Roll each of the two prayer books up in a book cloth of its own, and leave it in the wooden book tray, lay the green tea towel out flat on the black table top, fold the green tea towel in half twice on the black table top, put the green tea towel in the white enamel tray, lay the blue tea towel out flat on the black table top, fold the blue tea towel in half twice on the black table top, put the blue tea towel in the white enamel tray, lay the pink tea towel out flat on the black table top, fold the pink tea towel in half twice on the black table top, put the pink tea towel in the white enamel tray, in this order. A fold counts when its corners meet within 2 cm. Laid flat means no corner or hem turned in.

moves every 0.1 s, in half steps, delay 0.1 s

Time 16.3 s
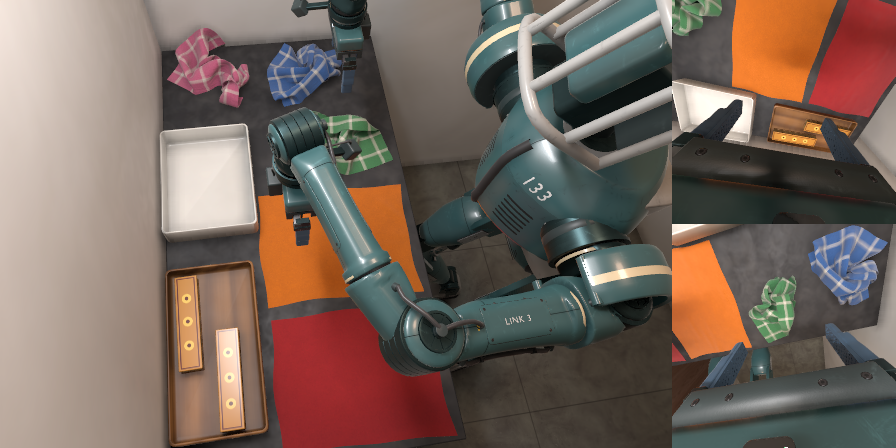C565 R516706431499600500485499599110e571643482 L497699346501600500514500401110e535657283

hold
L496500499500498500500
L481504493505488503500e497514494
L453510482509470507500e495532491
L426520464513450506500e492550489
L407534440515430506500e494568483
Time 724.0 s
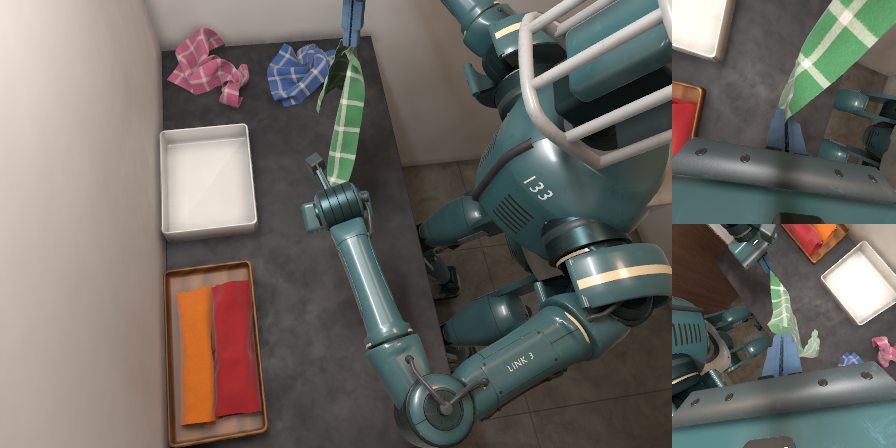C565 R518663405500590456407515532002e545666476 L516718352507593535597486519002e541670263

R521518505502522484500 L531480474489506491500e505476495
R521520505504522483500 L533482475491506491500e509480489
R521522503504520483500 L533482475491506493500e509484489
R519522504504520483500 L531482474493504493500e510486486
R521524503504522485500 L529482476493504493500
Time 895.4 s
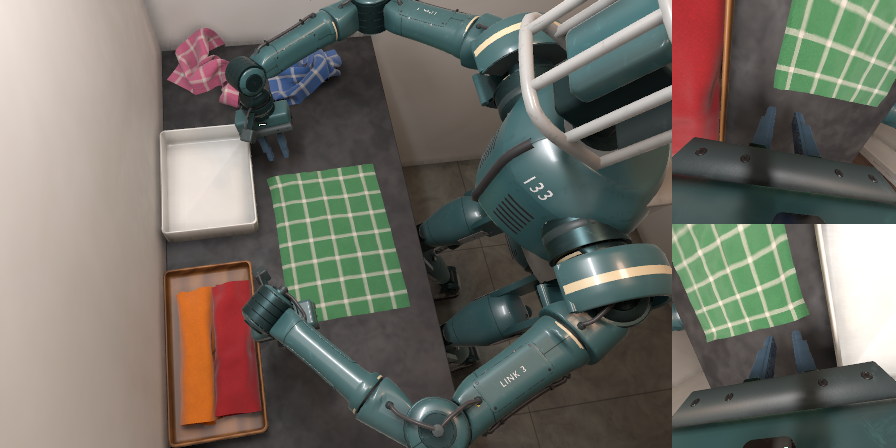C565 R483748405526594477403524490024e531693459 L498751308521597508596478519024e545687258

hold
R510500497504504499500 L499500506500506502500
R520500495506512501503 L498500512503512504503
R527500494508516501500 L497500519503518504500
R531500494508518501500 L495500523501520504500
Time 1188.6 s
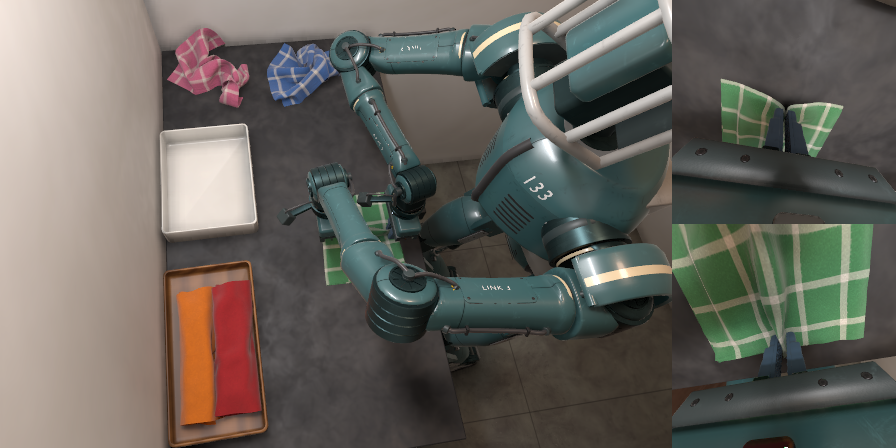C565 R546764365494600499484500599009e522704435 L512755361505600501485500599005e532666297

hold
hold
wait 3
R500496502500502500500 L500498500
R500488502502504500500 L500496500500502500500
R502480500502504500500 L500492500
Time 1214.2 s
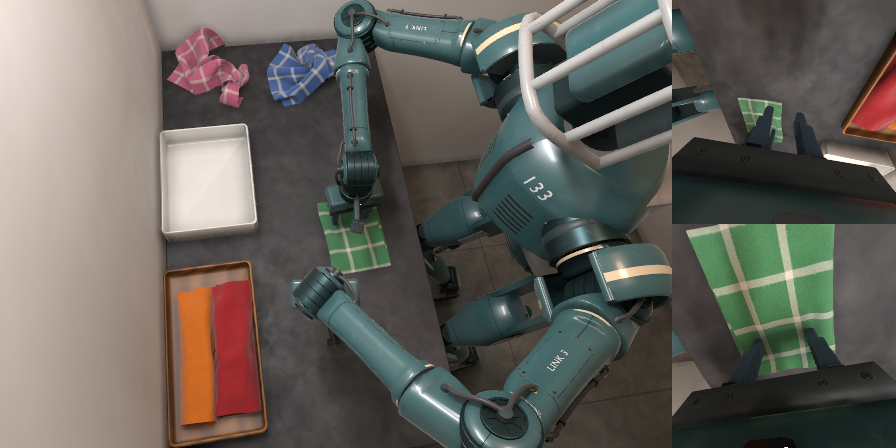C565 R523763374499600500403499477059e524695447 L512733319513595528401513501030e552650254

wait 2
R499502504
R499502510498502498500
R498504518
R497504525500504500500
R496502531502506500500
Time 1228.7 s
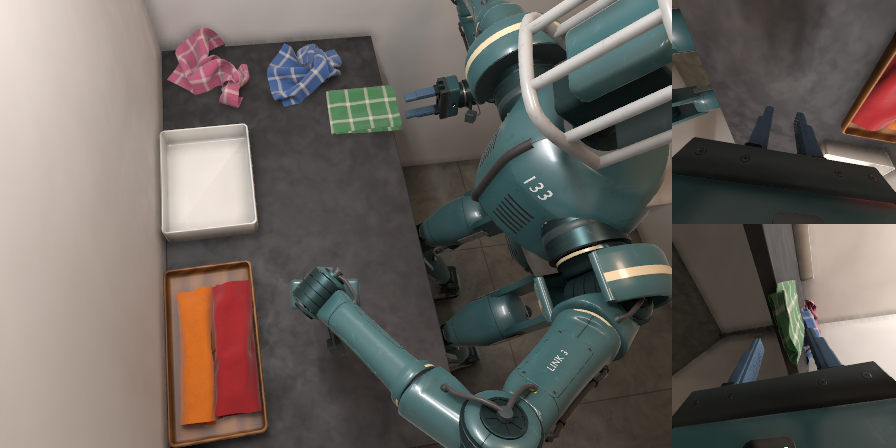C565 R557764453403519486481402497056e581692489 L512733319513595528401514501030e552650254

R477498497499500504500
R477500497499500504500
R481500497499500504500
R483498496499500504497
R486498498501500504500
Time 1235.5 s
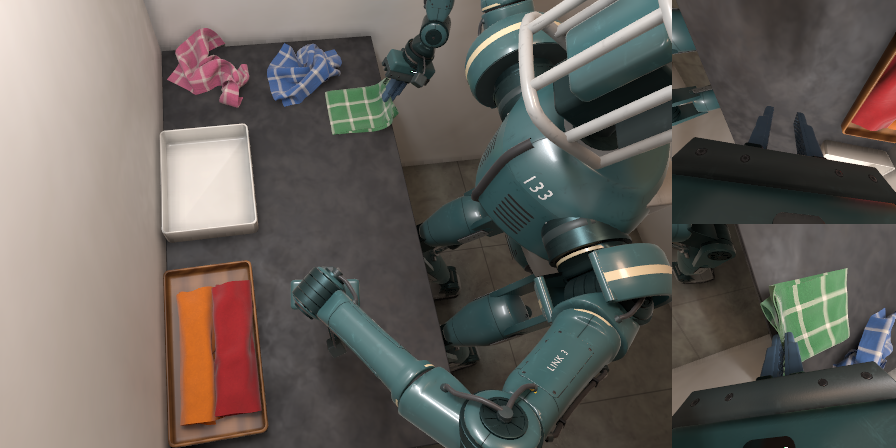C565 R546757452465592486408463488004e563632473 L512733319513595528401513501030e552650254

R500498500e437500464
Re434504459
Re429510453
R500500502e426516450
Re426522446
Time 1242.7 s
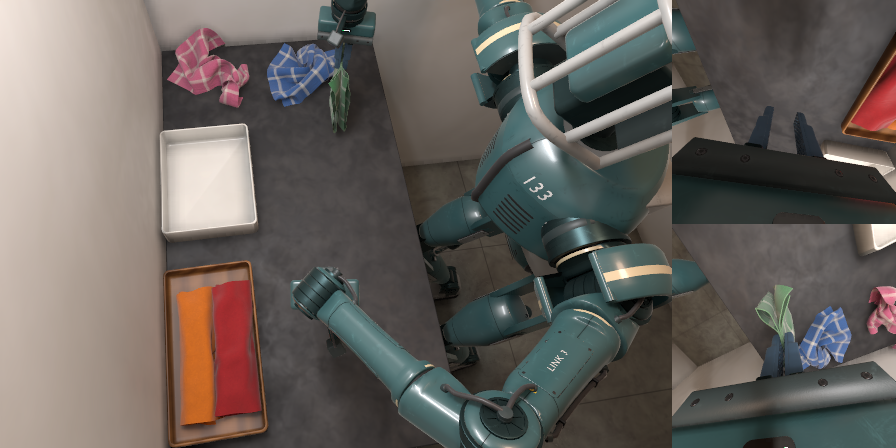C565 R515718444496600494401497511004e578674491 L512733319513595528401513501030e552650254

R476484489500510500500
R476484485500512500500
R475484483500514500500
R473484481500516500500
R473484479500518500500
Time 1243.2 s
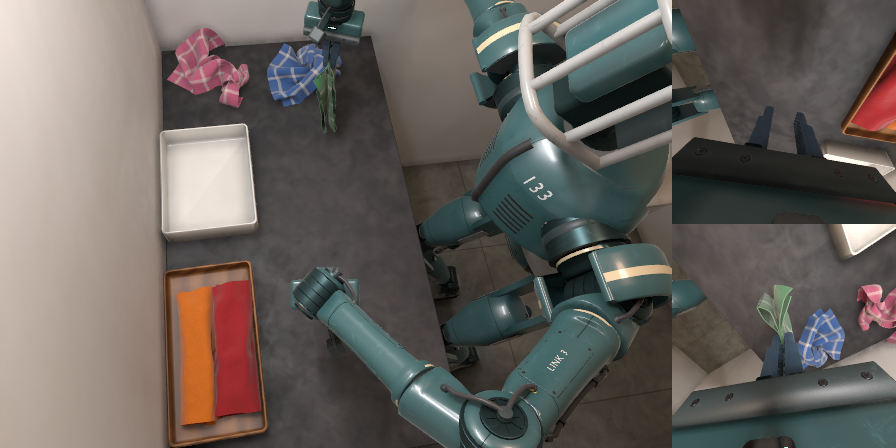C565 R508713440495600494403497524004e568676489 L512733319513595528401513501030e552650254

R472484476500518498500
R474486473500518498500
R474486471500520500500e457496484
R472486470500522500500e459496481
R472484470500522500500
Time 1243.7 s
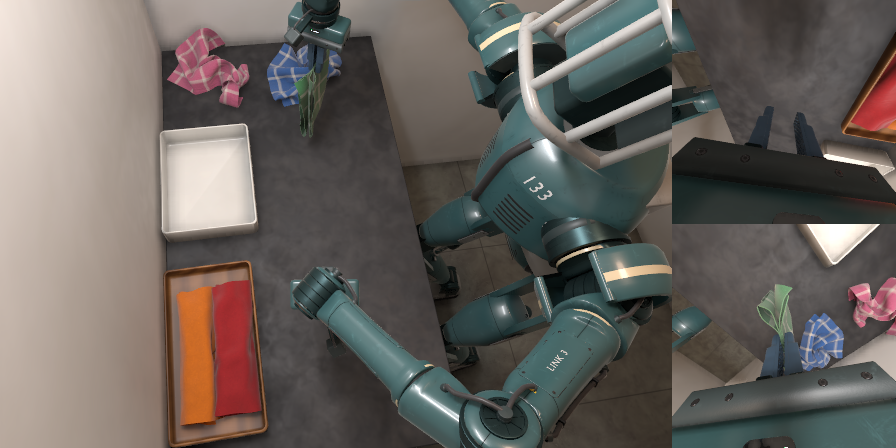C565 R501709432495600495409498542004e557677484 L512733319513595528401513501030e552650254

R471486468500522498500
R471488468498522500500
R471488466498522500500
R471488464500522500500
R473488463500522500500
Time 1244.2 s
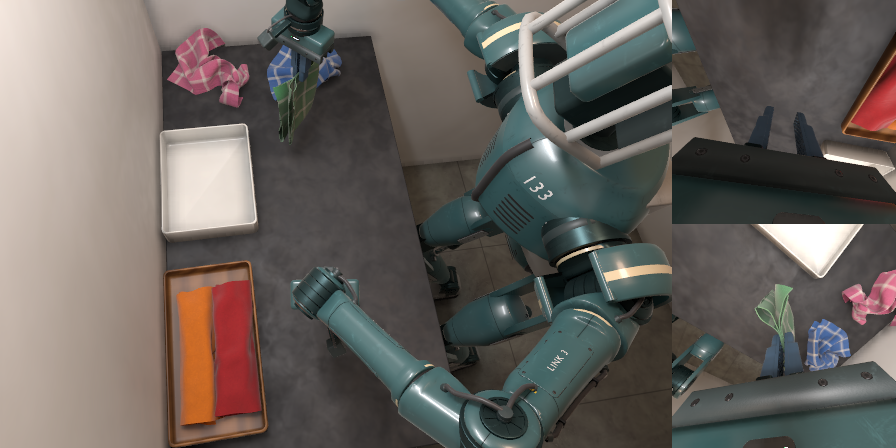C565 R493706423495600495420499560004e545677477 L512733319513595528401513501030e552650254

R473490465500522500500
R471492466500522498500
R471494464500522498500
R471494462500522500500e468488470
R471494464500520500500e472478472 Le500500500
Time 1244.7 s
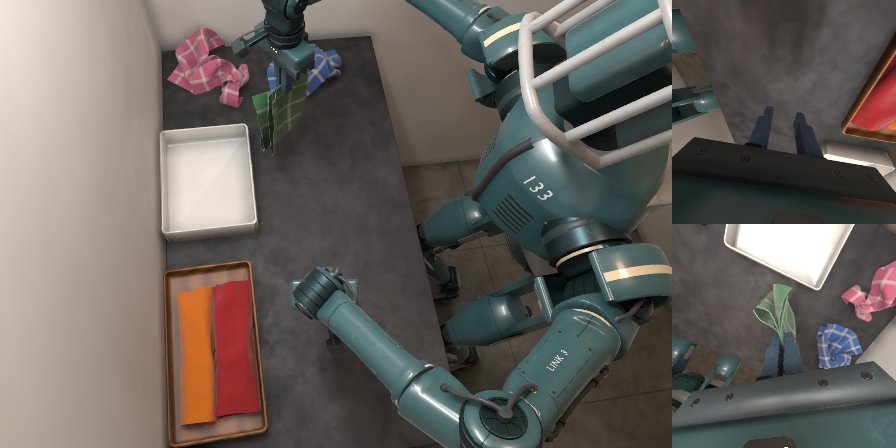C565 R485704413495600495434500575004e535676468 L512733319513595528401513501030e552650254

R471494466498520500500e474484471
R471496466498518500500e476492471
R474498469500516500500
R483500480500510500500
R495500493500504502500
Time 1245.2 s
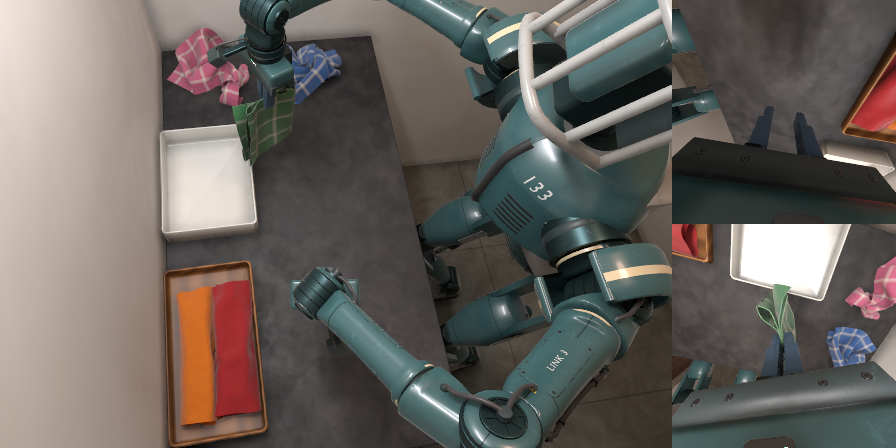C565 R479703405495600495445501583004e529673460 L512733319513595528401514501030e552650254

hold
R500500502500500500500
hold
hold
hold
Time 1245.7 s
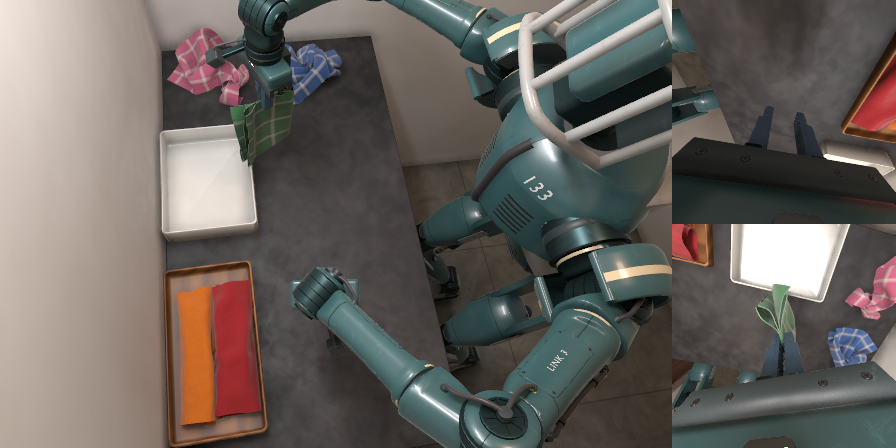C565 R479703405495600495445501583004e529673460 L512733319513595528401513501030e552650254

hold
hold
R488500484500508498500
R474500469502516498500
R466500460502518500500
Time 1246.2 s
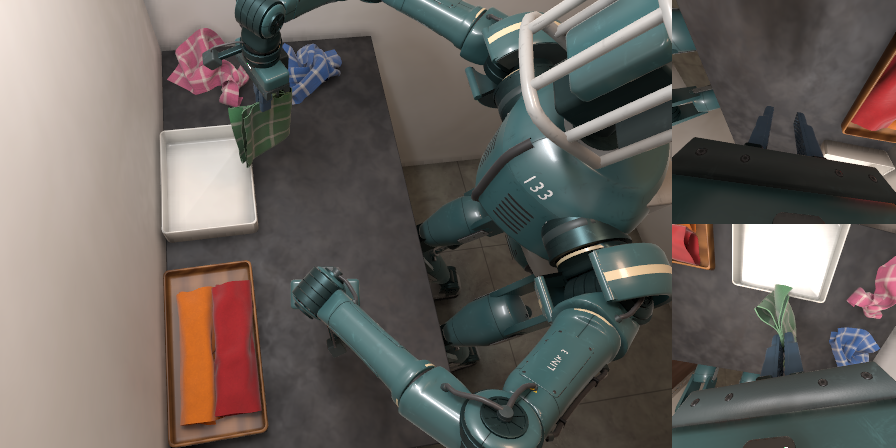C565 R476703402496600496449501586004e526673456 L512733319513595528401513501030e552650254

R464498459500518502500
R464498458500520502500
R464500457500520502500
R462502455501518504500
R462500455499518504500
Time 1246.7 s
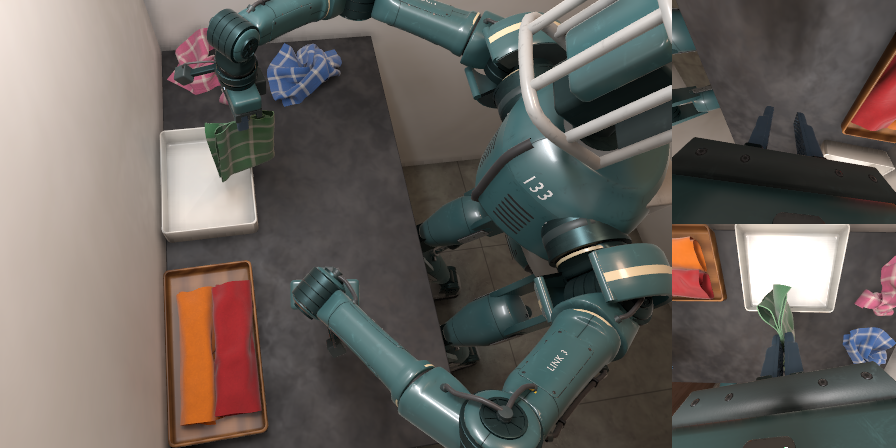C565 R465703389494600497467501594004e519672443 L512733319513595528401513501030e552650254

R464500457499518504500
R466500458501516504500
R469500462501514504500
R471500464501514504500
R475500467501512504500
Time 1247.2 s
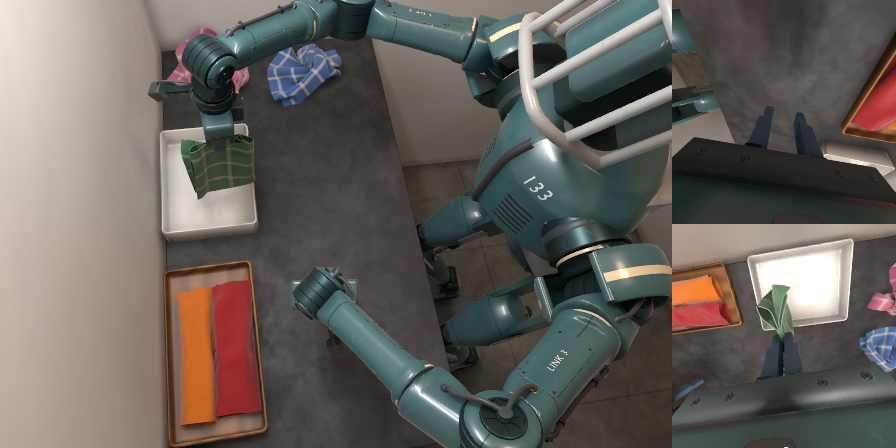C565 R458703379491600498479500598004e515670428 L512733319513595528401513501030e552650254

R480500470500510502500
R483500476498506502500
R487502480498504502500
R492506485
R496510486
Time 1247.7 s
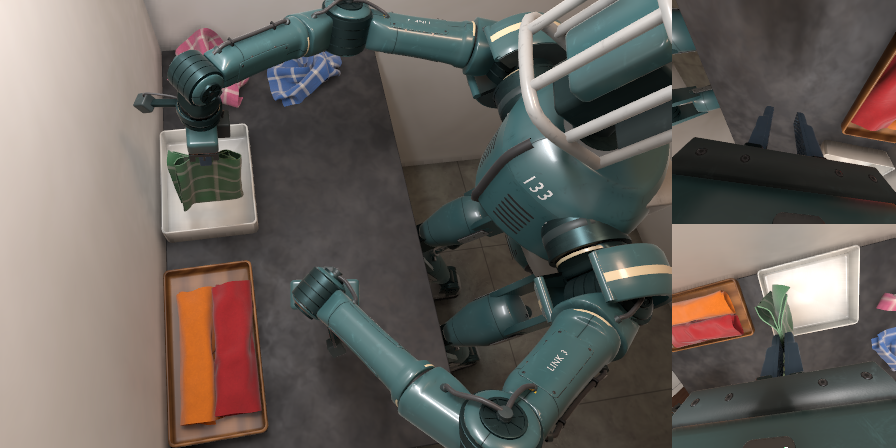C565 R453704373490599498485500599004e514669420 L512733319513595528401513501030e552650254

R496518488
R497526490
R497532490
R497534492
R497536494498500500500e498514500
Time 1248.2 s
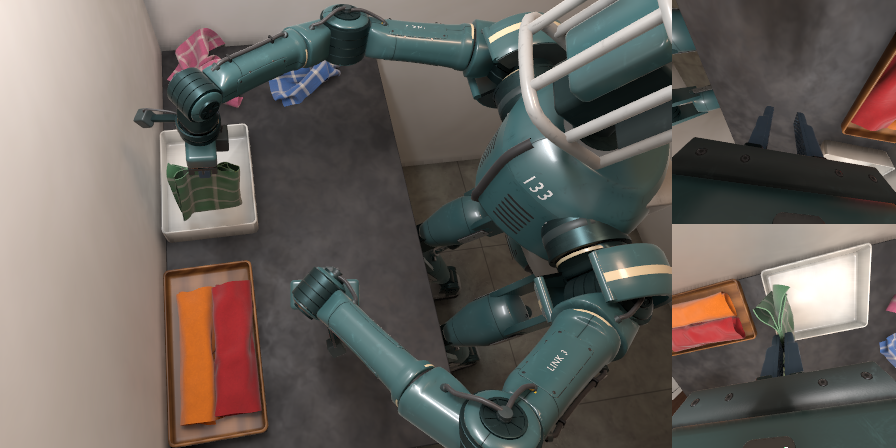C565 R452712370490599498485501599004e514673418 L512733319513595528401513501030e552650254

R499536494e498512502
R499534496498500498500
R499528496
R500516498
hold
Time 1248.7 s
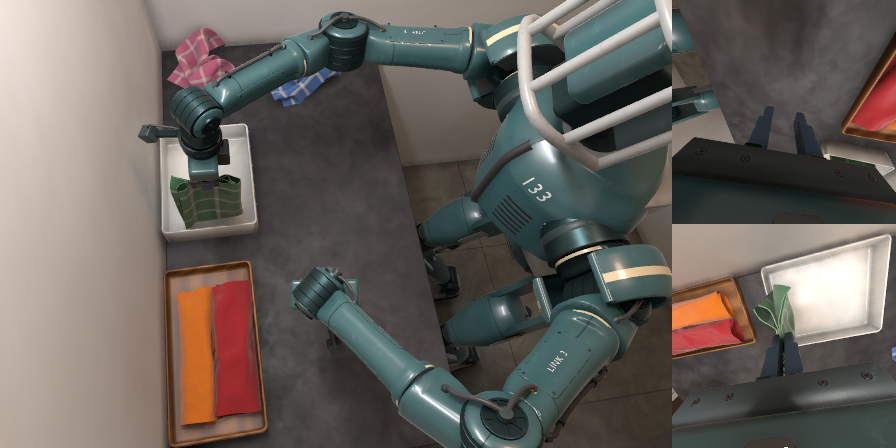C565 R452719369491600496485502599004e514676418 L512733319513595528401513501030e553651254

hold
hold
hold
hold
hold
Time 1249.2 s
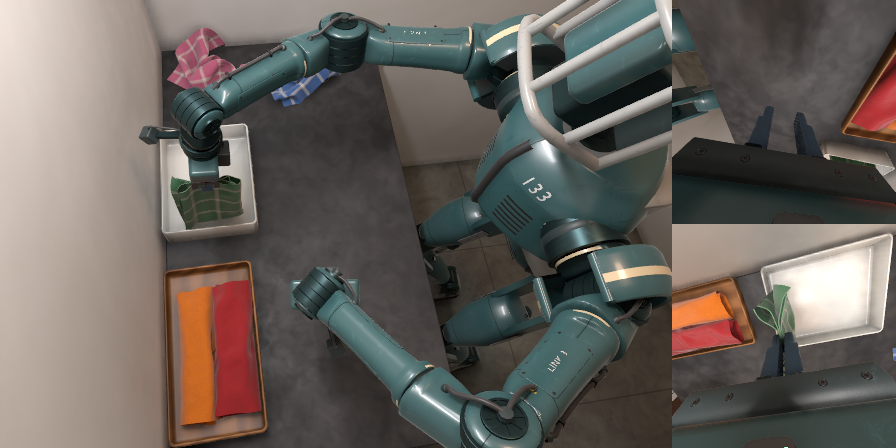C565 R452719369491600496485502599004e514676418 L512733319513595528401513501030e553651254

hold
hold
hold
hold
hold
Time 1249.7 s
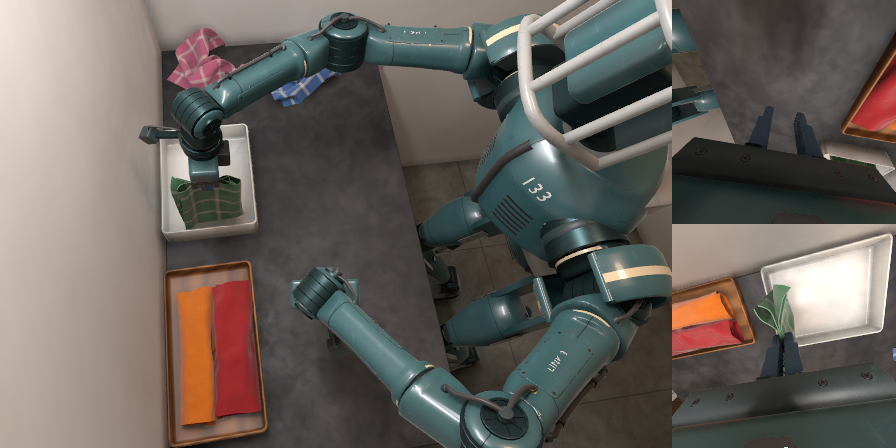C565 R452719369491600496485502599004e514676418 L512733319513595528401514501030e553651254

hold
hold
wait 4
R500504502498500500500
R499510506
R499516510496502501500
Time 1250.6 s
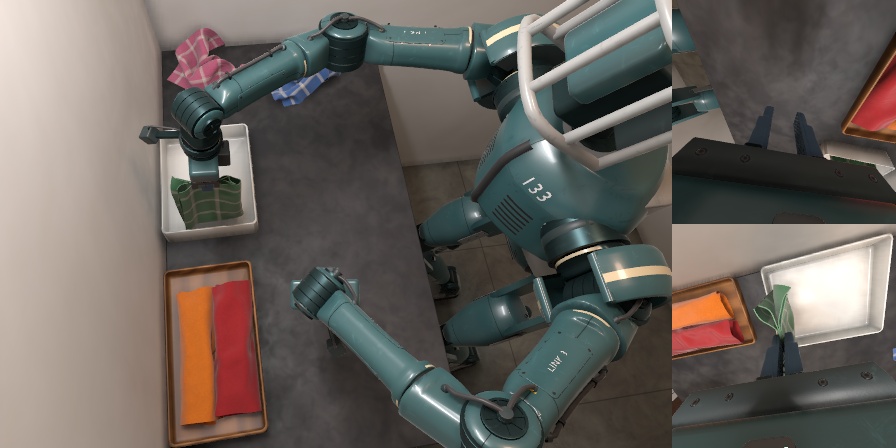C565 R452720369491599496485503599004e514677419 L512733319513595528401513501030e553651254

R499516510496500501500
R499516510496500501500
R498516512494500499500
R498516516492500499500
R497514521492500499500
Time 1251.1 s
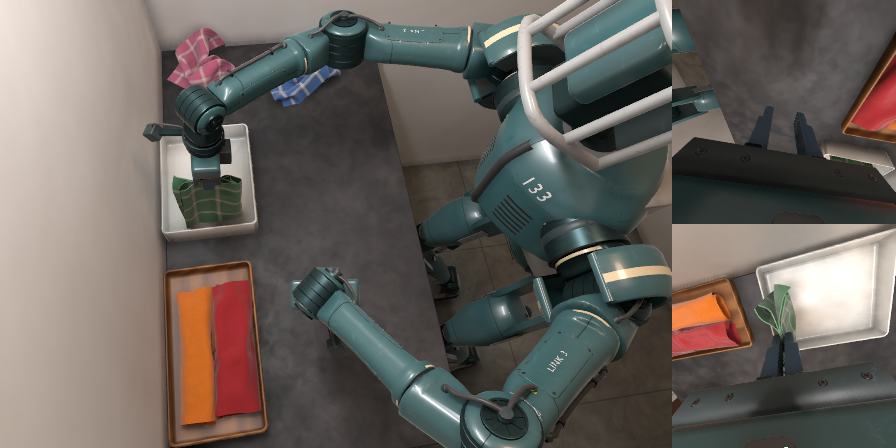C565 R452724372491599491485507599004e515680425 L512733319513595528401513501030e553651254

R497512525490500497500
R496512527490500497500
R496514529488500498500
R496516529488500500500
R496516529488500500500
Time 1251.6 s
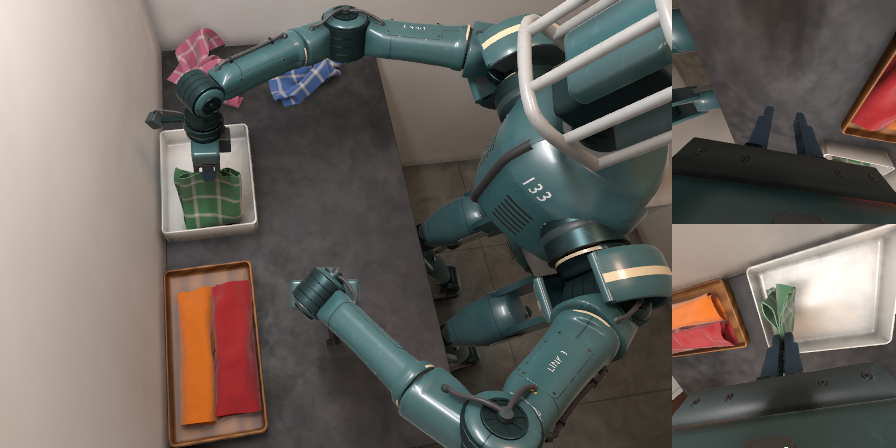C565 R451727379492598481485517597004e516684433 L512733319513595528401513501030e553651254

R496520531490500497500
R496522531490500497500
R496524531490498497500
R496524531490500499500
R496526531490500499500
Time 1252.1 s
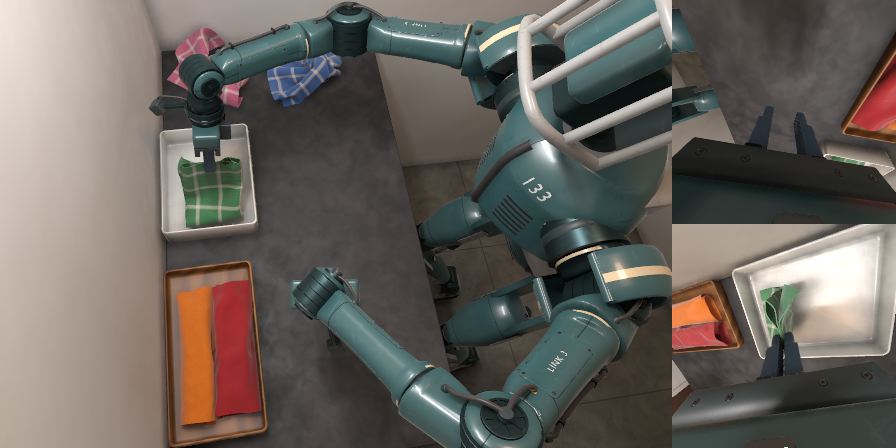C565 R449733388494596471484527595004e519689439 L512733319513595528401513501030e553651254

R496530531490500499500e509510519
R496532531490500497500
R496534531490500497500
R496534529492498499500
R495528525494500501500
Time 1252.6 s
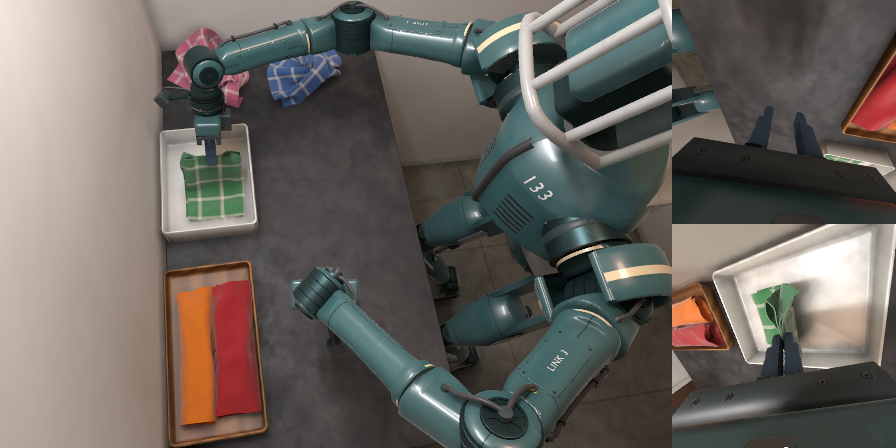C565 R448742397495592462484537592004e521693443 L512733319513595528401514501030e552650254

R498522518496500501500
R499510510
hold
R500500500
hold
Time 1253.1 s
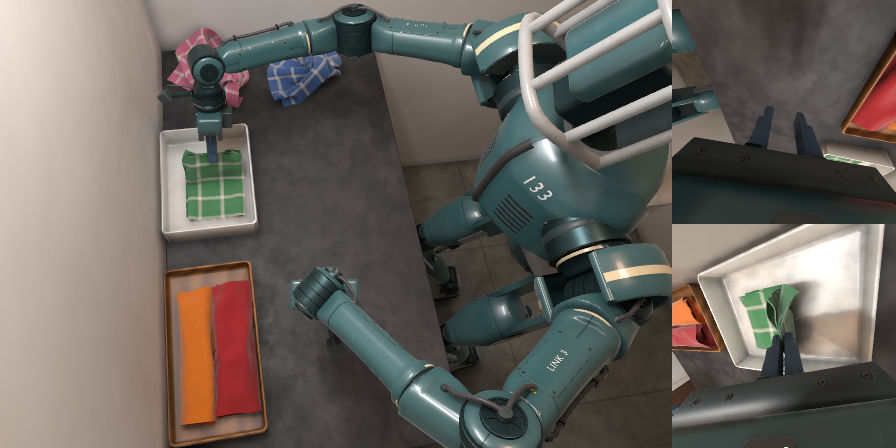C565 R448745400495592460484538591004e522694444 L512733319513595528401513501030e552650254

hold
R499510504498500498500
R497518510496500499500
R498526516494500499500
R498530518496500499500
R498530518498500498500
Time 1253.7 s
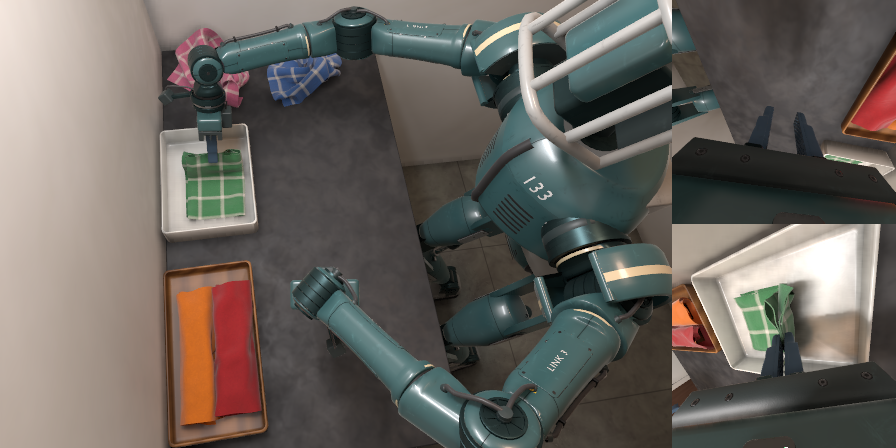C565 R447750402496590458485541590004e522696443 L512733319513595528401513501030e552650254

R498526514498500498500
R498520512
R497516508
R499516508
R499516508
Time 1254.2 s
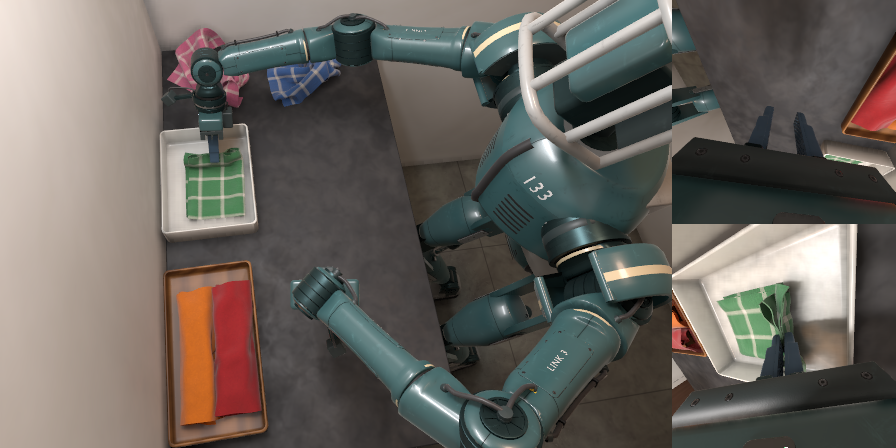C565 R447756406497590456485543589004e522698441 L512733319513595528401513501030e552650254

R499512506
R499512504
R501508504
R500506502
hold
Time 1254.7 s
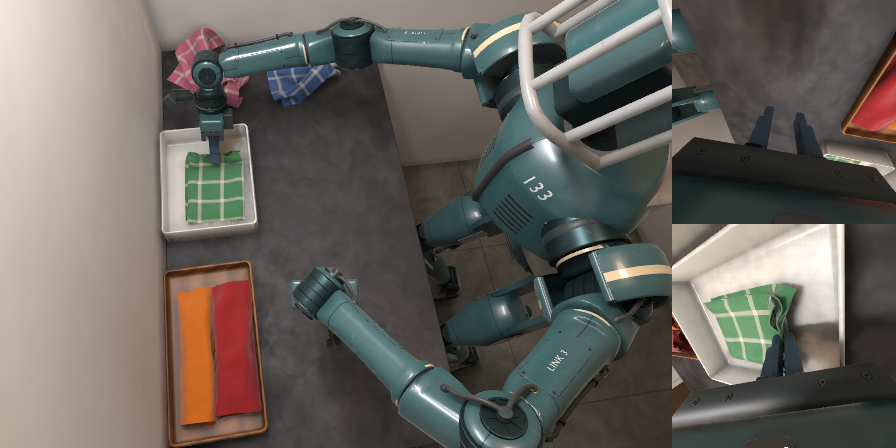C565 R446759407497590457485543589004e522699440 L512733319513595528401513501030e552650254

hold
hold
hold
hold
R500500500500500500510
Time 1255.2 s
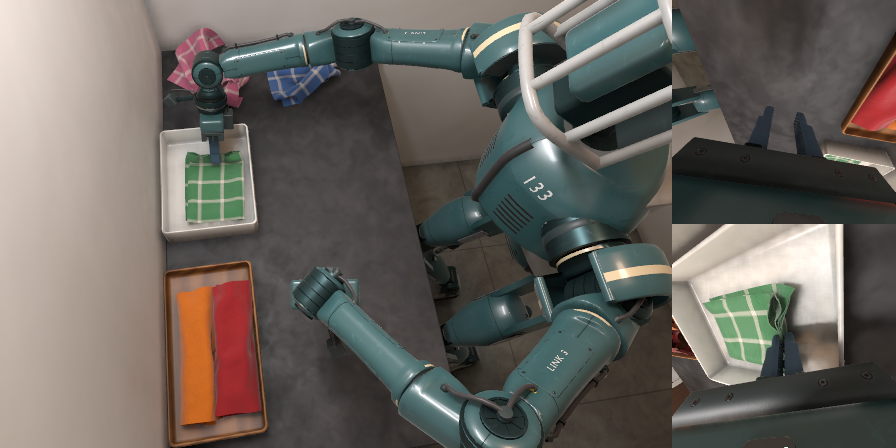C565 R446759407497590457485543589004e522699440 L512733319513595528401513501030e552650254

R500500500502500502507
R500500498
R502500498502500502503
R502500498504500501500
R500500500504500501504
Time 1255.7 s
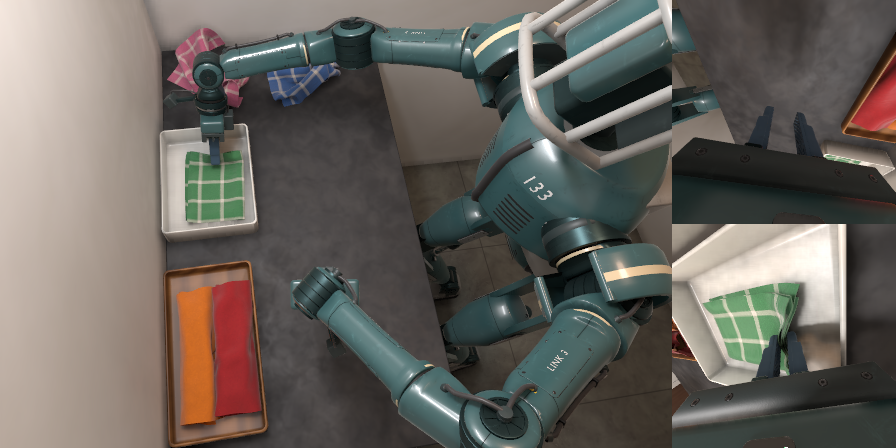C565 R447759407496591459484540590014e522699441 L512733319513595528401513501030e552650254

R500496500504500501500
R500492502506500501500
R499490504506500501500
R499486506506500501500
R501484506508500501500
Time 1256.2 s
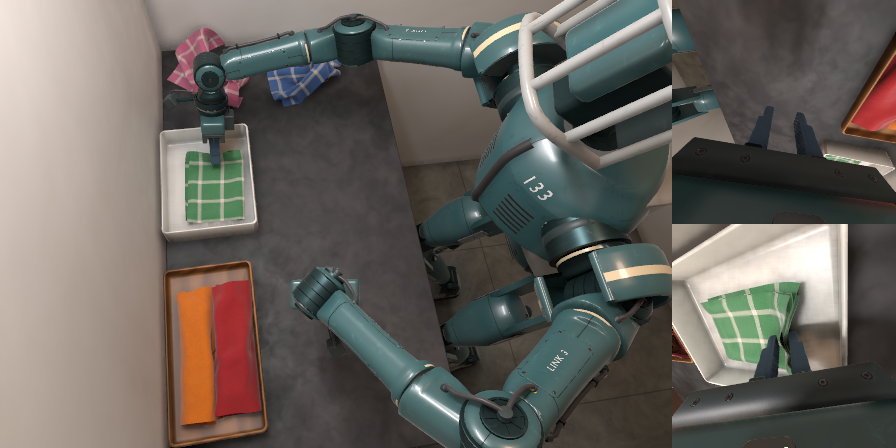C565 R446757408495593464484535592015e523698442 L512733319513595528401514501030e552650254

R501482506508500501500
R501480508506500499500
R501480508506500499500
R501480506506500501500
R503480504506500501503
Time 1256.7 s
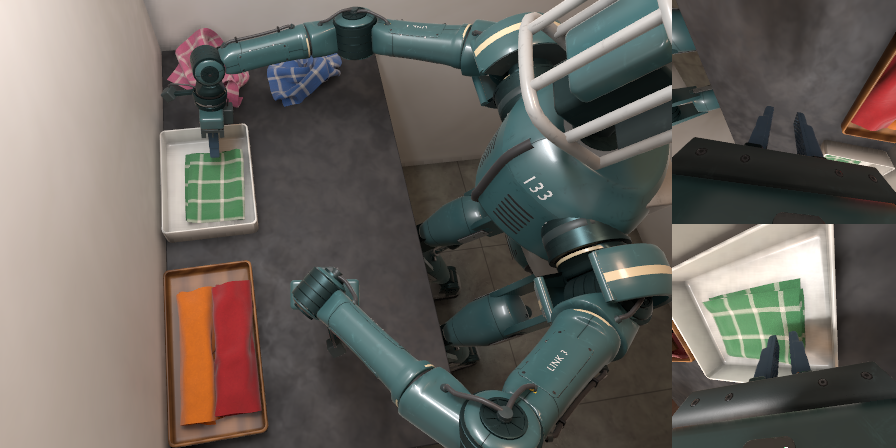C565 R447752409494595469484529594015e523695444 L512733319513595528401514501030e552650254

R505478503506500501500
R507476505
R507474505504500499500e502480514
R507474505506500499500
R509472505506500501500
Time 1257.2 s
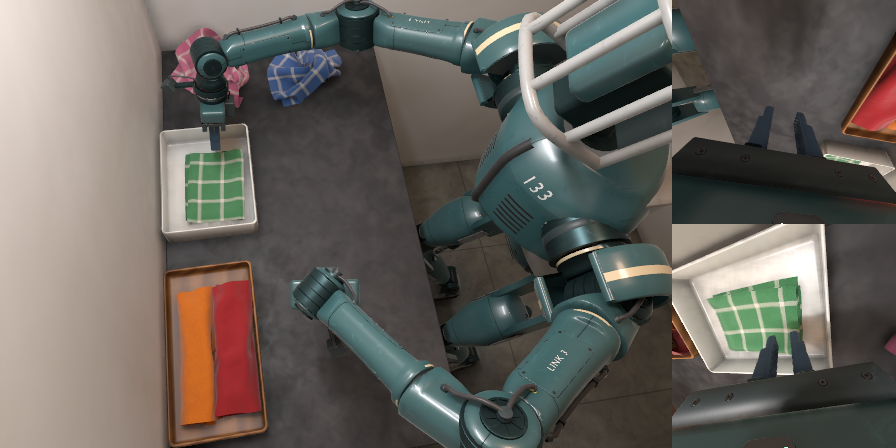C565 R448745410494597475484524596018e523691448 L512733319513595528401514501030e552650254

R511472505
R509472505502500500500
R509474505504500499500
R508476503504500501500
R508476503504500501500
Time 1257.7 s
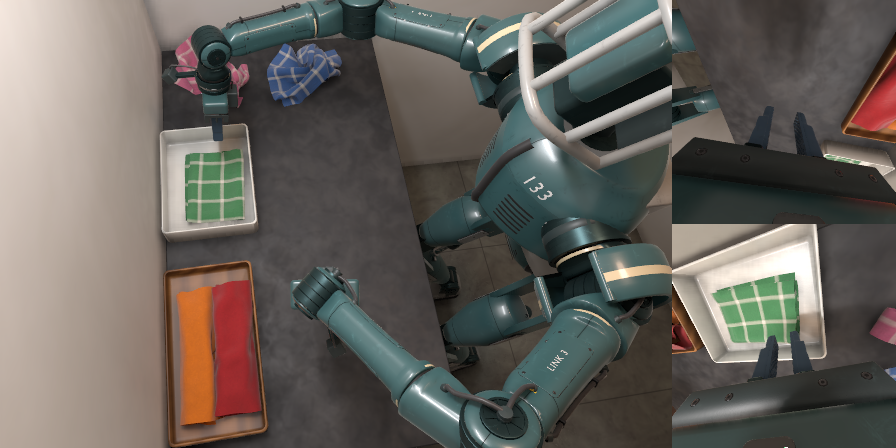C565 R451738412492597478484520597018e524688451 L512733319513595528401514501030e552650254

R507478505
R506482503502502500500
R506486501502500500500
R504490501502500500500
hold
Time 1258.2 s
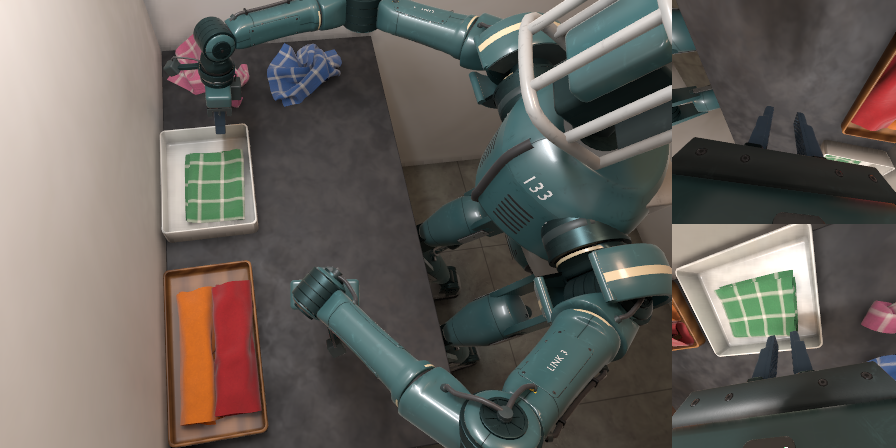C565 R453733413492598481484518597018e525686453 L512733319513595528401513501030e552650254

R500498500
hold
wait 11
R505500507502494500503
R510500513502488502500
R513502518502484502500
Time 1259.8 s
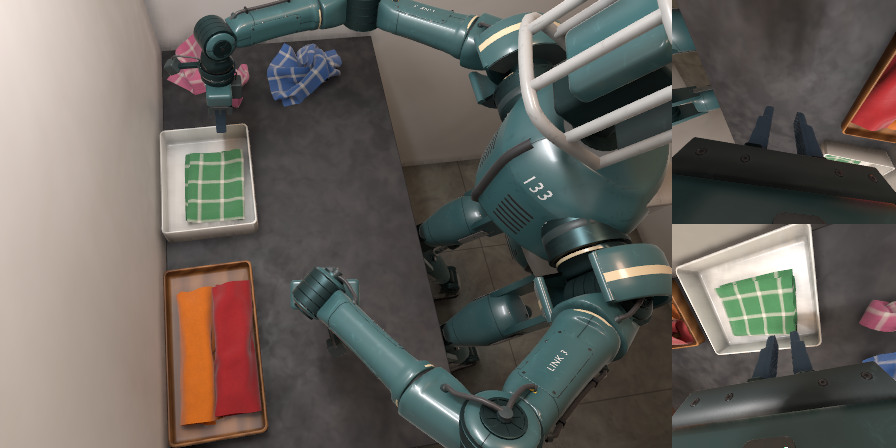C565 R454733414492598482480517597018e526686455 L512733319513595528401514501030e552650254

R515502520504482501505
R517502522504478501500
R520502526504476501500
R522502527504474501500
R522500527504472501500
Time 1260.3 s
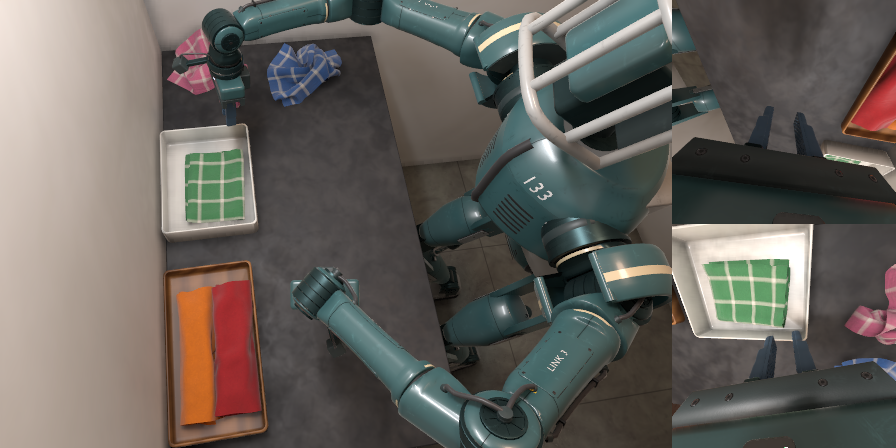C565 R459733420494599484460512591023e530686460 L512733319513595528401514501030e552650254

R522500527505472503500
R522502529506472503503
R522502529506470501500
R524502527504470501500
R524502527504472501500
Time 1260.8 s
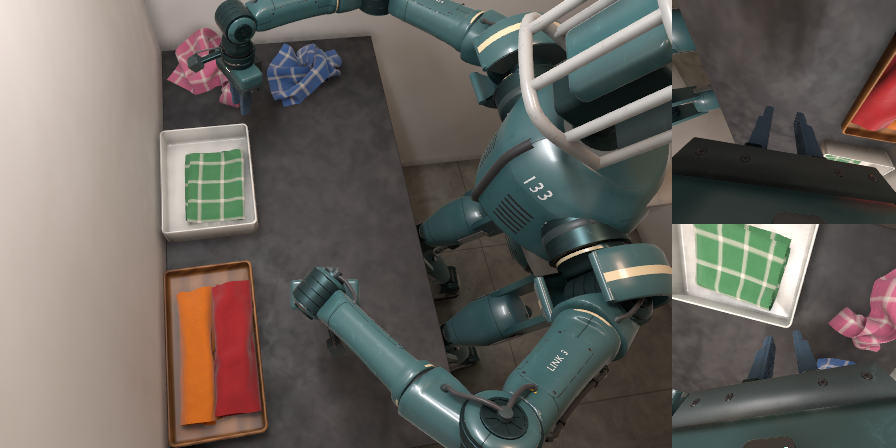C565 R464734427495599487438507579026e535686466 L512733319513595528401514501030e552650254

R524504527504472501500
R522506525504470501500
R521508523504470501503
R523512523504468501500e521494519
R526516525504466499500e519494518
